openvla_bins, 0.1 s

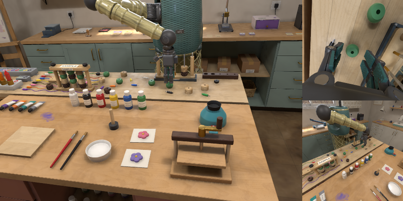R 105 -131 1308, 7 86 51, 19 -52 83, 58. Base. Camera 1467, -7 -86 -51

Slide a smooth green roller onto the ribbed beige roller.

128 129 128 128 128 128 132 128 128 128
